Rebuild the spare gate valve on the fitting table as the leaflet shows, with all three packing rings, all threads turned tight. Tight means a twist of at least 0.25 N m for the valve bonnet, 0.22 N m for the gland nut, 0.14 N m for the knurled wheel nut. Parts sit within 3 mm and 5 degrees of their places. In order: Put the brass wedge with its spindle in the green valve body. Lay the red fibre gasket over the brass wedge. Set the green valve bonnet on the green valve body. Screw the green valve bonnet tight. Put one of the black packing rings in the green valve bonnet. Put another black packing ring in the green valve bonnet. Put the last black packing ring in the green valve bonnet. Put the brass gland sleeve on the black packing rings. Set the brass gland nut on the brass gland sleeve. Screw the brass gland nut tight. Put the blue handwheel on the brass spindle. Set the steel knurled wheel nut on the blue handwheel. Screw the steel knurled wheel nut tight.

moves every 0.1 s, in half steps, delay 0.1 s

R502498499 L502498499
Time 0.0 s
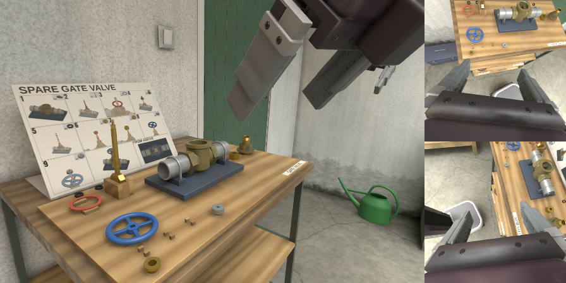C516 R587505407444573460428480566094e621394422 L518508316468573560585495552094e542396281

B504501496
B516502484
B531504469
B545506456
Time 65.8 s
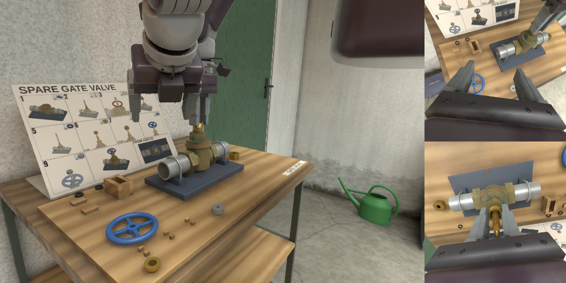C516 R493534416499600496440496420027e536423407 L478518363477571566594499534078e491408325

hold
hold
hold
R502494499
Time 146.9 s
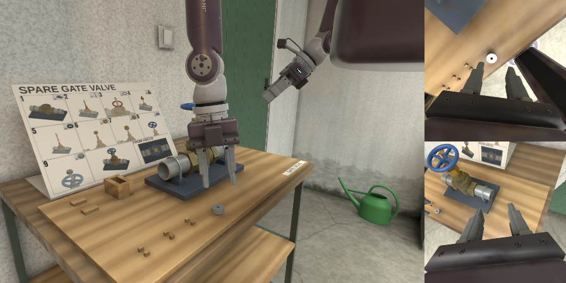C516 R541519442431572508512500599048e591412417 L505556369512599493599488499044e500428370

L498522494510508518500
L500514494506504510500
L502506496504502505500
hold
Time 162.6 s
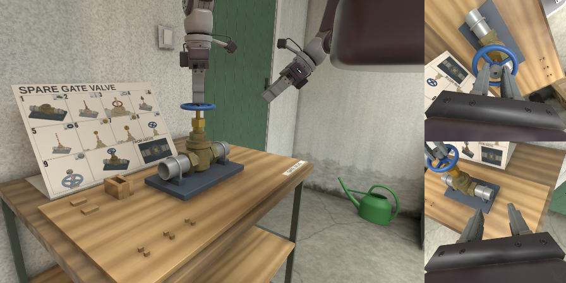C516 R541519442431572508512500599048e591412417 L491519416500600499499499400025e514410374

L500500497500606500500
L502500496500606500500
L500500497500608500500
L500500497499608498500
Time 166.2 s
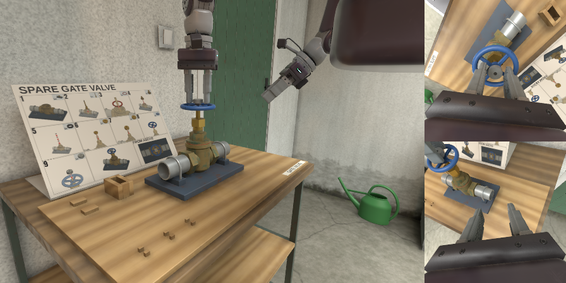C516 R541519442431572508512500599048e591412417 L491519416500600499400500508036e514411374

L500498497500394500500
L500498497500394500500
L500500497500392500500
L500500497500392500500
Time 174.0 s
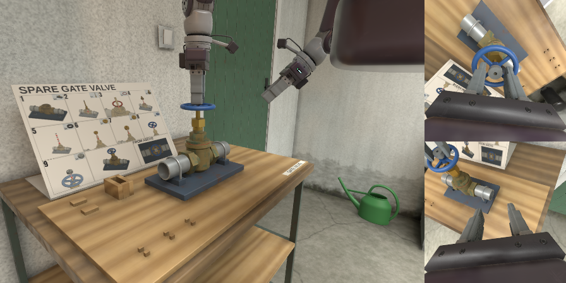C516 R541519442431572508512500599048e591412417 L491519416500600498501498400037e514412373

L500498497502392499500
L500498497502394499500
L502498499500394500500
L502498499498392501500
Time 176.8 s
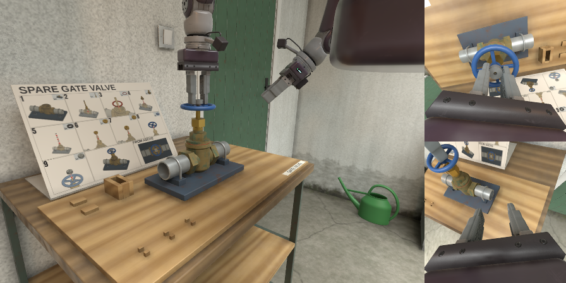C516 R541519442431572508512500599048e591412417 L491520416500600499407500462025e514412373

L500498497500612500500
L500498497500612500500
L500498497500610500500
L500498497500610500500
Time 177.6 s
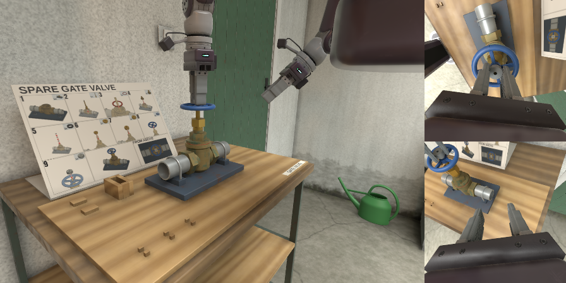C516 R541519442431572508512500599048e591412417 L491520416500600499468500595025e514413373

L500498497500612500500
L500498497500610500500
L500498497500604500500
L500498497500566500500
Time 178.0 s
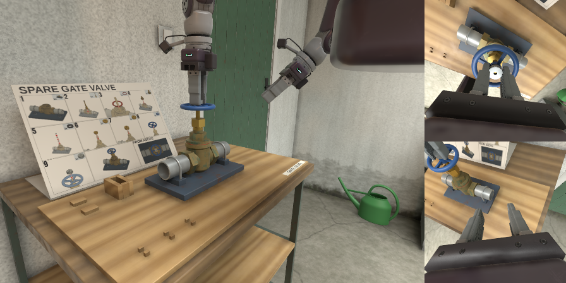C516 R541519442431572508512500599048e591412417 L491520416500600500546500589025e514413373

L500498497500526500500
hold
hold
L500498497500500500512
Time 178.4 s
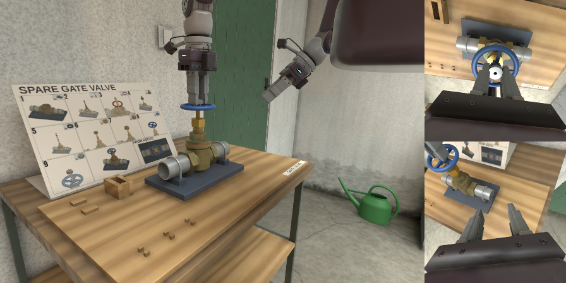C516 R541519442431572508512500599048e591412417 L491520416500600500563500577025e514413373

hold
hold
hold
L500498497500492500500
L500498497500456500500
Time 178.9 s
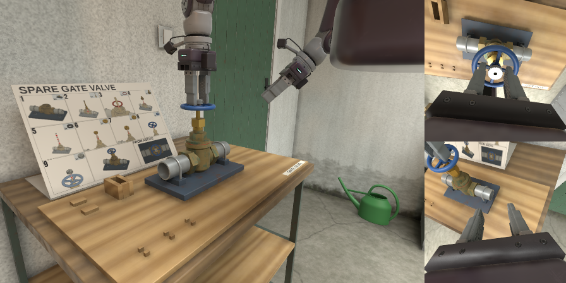C516 R541519442431572508512500599048e591412417 L491520416500600500563500578037e514413373

L502498499500416500500
L503500497500396500500
L502500496498394501500
L500498497498394501500
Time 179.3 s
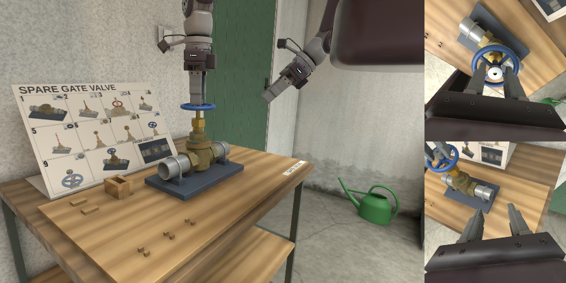C516 R541519442431572508512500599048e591412417 L491520416500600500508500600037e514413373

L500498497500392500500
L500498497500392500500
L500498497500392500500
L500498497501394502500
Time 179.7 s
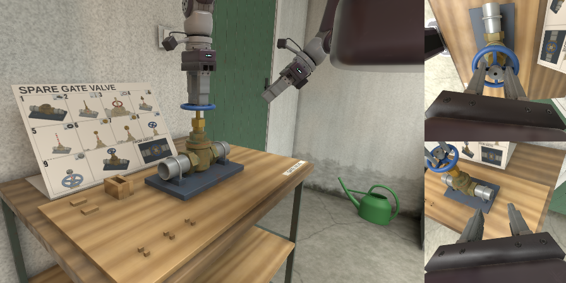C516 R541519442431572508512500599048e591412417 L491520416500600499435501576037e514413373

L500498497501394502500
L502498499500392500500
L502498499500392500500
L500498497500392500500
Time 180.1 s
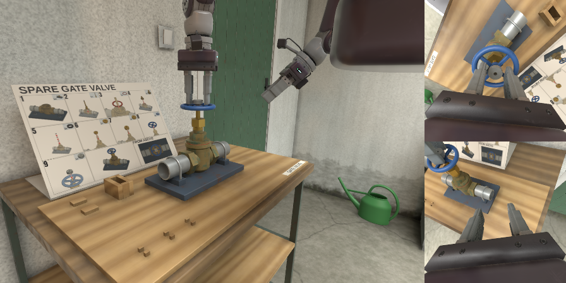C516 R541519442431572508512500599048e591412417 L491520416500600499400500508037e514413373

L500498497500394500500
L500498497500394500500
L500498497500392500500
L500498497500392500500
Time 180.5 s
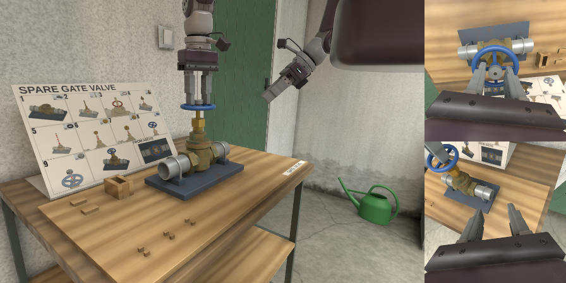C516 R541519442431572508512500599048e591412417 L491520416500600499423499436037e514413373

L500498497500392500500
L500500497501394502500
L502500496501394502500
L503498497500392500500
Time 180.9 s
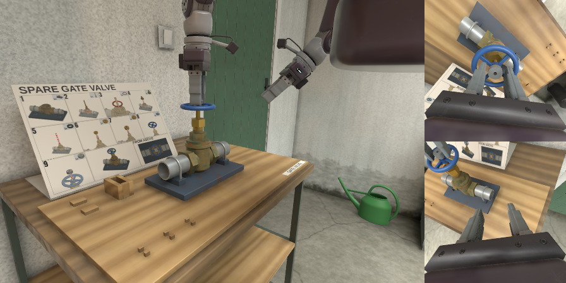C516 R541519442431572508512500599048e591412417 L491520416500600499491499400037e514413373

L502496499500392500500
L500498497501394502500
L500498497501394502500
L500498497500392500500
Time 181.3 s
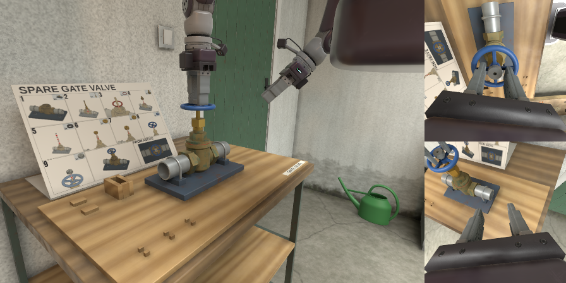C516 R541519442431572508512500599048e591412417 L491520416500600499564499423037e514413373

L500498497500392500500
L500498497500392500500
L502498499501400502500
L502498499501436502500
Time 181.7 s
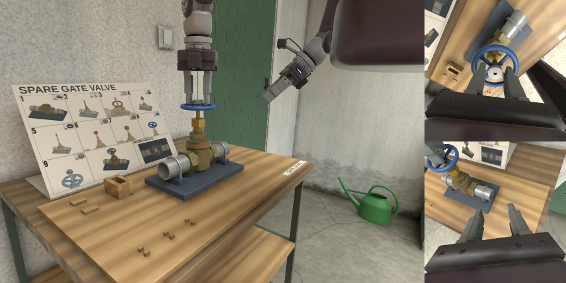C516 R541519442431572508512500599048e591412417 L491520416501600499600499491037e514413373

hold
hold
L500498497500500500477
hold
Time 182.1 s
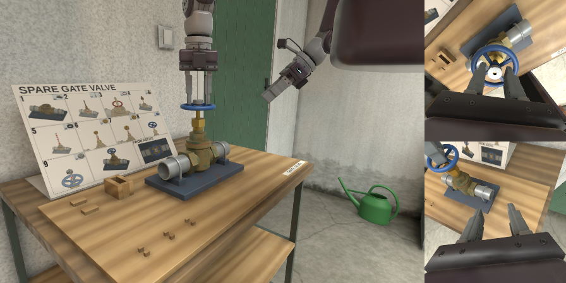C516 R541519442431572508512500599048e591412417 L491520416500600499599500510037e514413373

hold
hold
L500498497500508500500
L500498497500546500500
L500498497500586500500
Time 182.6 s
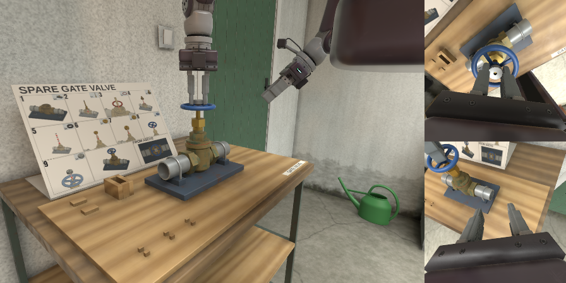C516 R541519442431572508512500599048e591412417 L491520416500600499600500509025e514413373

L500498497500606500500
L500498497500610500500
L500498497500610500500
L500498497500610500500
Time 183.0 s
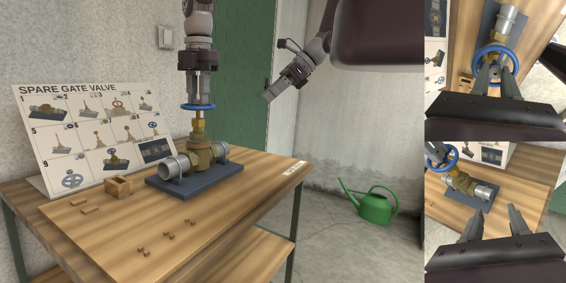C516 R541519442431572508512500599048e591412417 L491520416500600499582499442025e514413373

L502498499500612500500
L502498499500612500500
L500498497499610498500
L500500497499610498500
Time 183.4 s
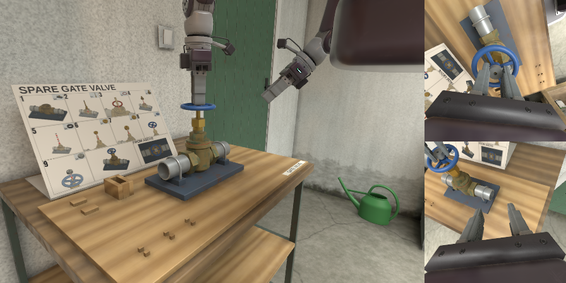C516 R541519442431572508512500599048e591412417 L491520416500600499514499401025e515413373

L502500496500610500500
L502500496500610500500
L500500497499610498500
L500500497499612498500
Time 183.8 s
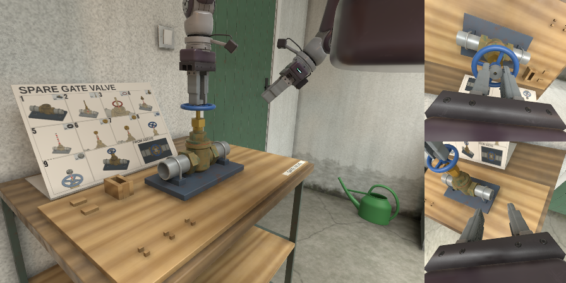C516 R541519442431572508512500599048e591412417 L491520416500600499439499421025e515413373

L502500496500612500500
L502500496500610500500
L500500497500610500500
L500500497500610500500
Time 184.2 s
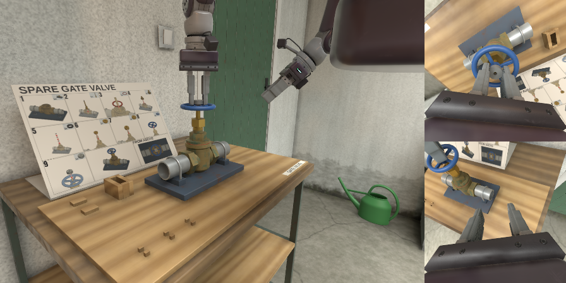C516 R541519442431572508512500599048e591412417 L491520416500600499401500490025e514413373

L500500497500610500500
L500500497500610500500
L500500497500612500500
L500500497500612500500
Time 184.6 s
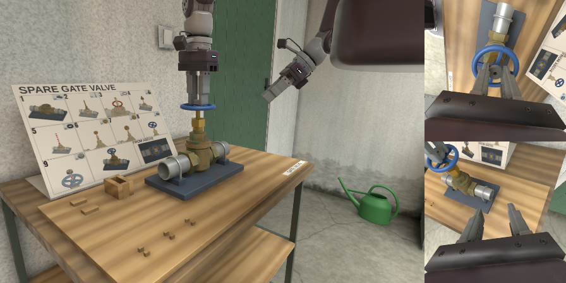C516 R541519442431572508512500599048e591412417 L491520416500600499424500565025e514413373

L500500497500610500500
L500500497500604500500
L500500497500566500500
L500498497500526500500
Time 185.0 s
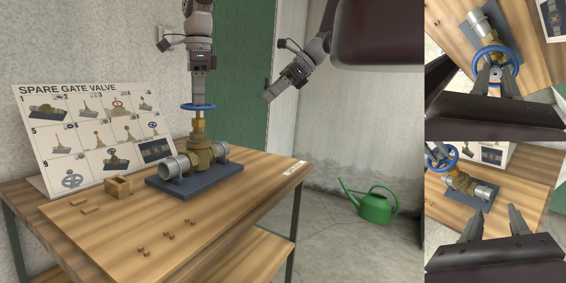C516 R541519442431572508512500599048e591412417 L491520416500600499492501600025e514413373

hold
hold
L500498497500502500511
hold
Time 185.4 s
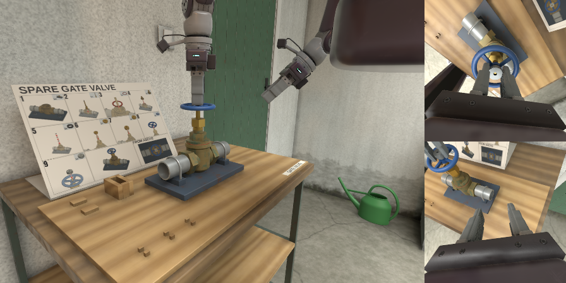C516 R541519442431572508512500599048e591412417 L491520416500600499503501600025e514413373

hold
hold
L502496499
L503478497
L502458490
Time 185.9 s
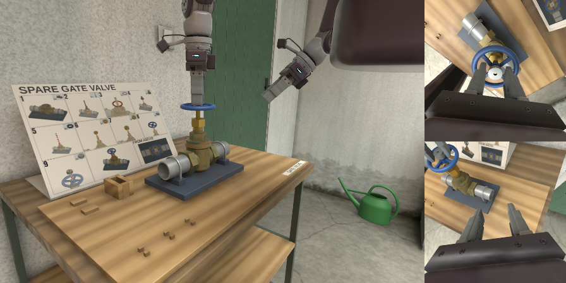C516 R541519442431572508512500599048e591412417 L491520416500600499504501600036e514413373

L498452457
L494458423
L494472397
L493484387
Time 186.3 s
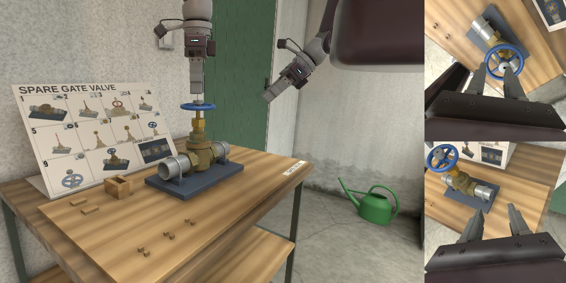C516 R541519442431571508512500599048e591412417 L491511408500600500504500600036e515404366

L494490389
L495492396
L498494418
L500496442
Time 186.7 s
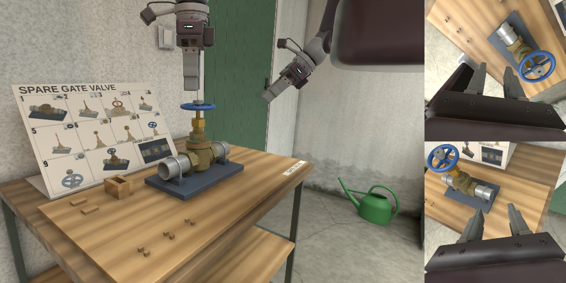C516 R541519441431572508512500599048e591412417 L490509386500600500504500600036e515395353

L500498469
L500500487498500501500
hold
hold
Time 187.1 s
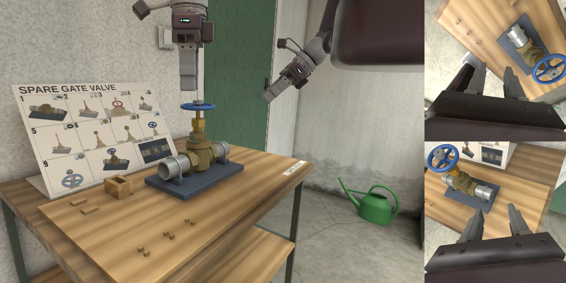C516 R541519442431572508512500599048e591412417 L489508378500600500504500600036e515393349

L502498499
hold
hold
L502498499
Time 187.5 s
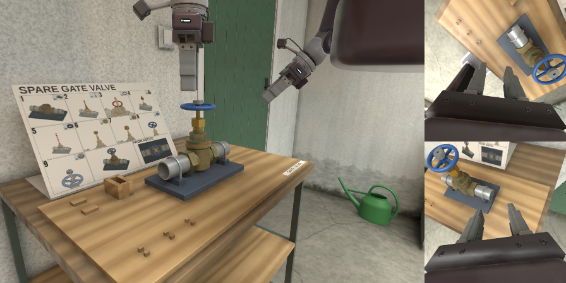C516 R541519442431572508512500599048e591412417 L489508379500600499504501600036e515393349

hold
hold
hold
hold
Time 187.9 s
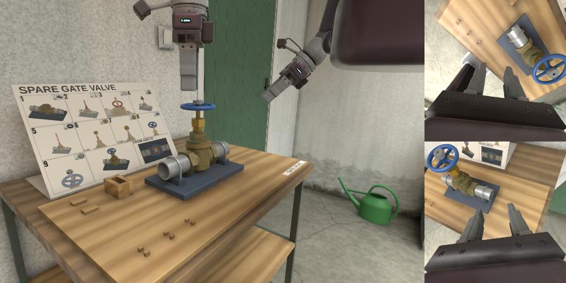C516 R541519442431572508512500599048e591412417 L490508379500600499504501600036e515393349

done
